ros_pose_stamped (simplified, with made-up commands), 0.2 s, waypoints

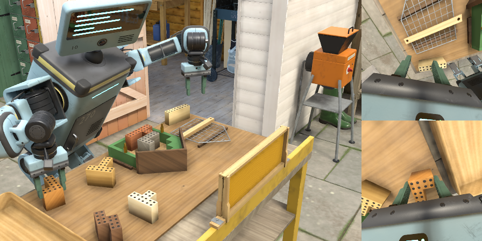R 299 -459 66, 0 0 -100, -46 -89 0, 58. L 451 232 161, 0 0 -100, -72 -69 0, 53. Base. Camera 1091 -1177 754, -41 81 -42, 90 45 -1
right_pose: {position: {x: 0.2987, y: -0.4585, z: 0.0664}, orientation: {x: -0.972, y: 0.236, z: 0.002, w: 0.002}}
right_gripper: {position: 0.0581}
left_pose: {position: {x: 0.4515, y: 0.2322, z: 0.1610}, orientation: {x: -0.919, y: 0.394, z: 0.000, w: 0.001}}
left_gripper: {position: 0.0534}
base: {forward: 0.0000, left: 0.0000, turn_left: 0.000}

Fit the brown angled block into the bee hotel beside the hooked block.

right_pose: {position: {x: 0.2994, y: -0.4558, z: 0.0844}, orientation: {x: -0.972, y: 0.236, z: 0.002, w: 0.002}}
right_gripper: {position: 0.0472}
left_pose: {position: {x: 0.4517, y: 0.2324, z: 0.1610}, orientation: {x: -0.919, y: 0.394, z: 0.000, w: 0.001}}
base: {forward: -0.0002, left: 0.0000, turn_left: 0.000}
